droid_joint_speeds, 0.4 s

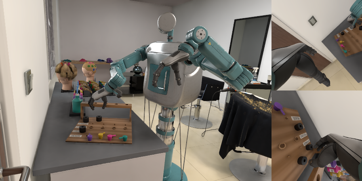R joints 72 -2 -85 63 28 -102 76, 545 -58 111, -14 -37 -92, 93 -37 1, 44, tips 15 17 125, 23 77 126, 6 76 125. L joints 40 69 -4 117 76 -91 14, 438 381 339, 0 0 -100, -97 26 0, 96, tips 15 12 123, 21 -106 124, 4 -106 125. Torso joints 365. Base. Camera 976 883 476, -58 -78 -24, -81 59 6

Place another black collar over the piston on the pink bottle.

[-0.14, 0.08, -0.19, 0.01, -0.03, 0.17, 0.09, 0.54, 0.000, 0.000, 0.000, 0.000, 0.000, 0.000, 0.000, 0.000, 0.000, -0.01, 0.00, 0.00, 0.00, 0.00, 0.01, 0.00, 0.00, 0.000, 0.000, 0.000, 0.000, 0.000, 0.000, 0.000, 0.000, 0.000, 0.002, 0.000, 0.000, 0.000]
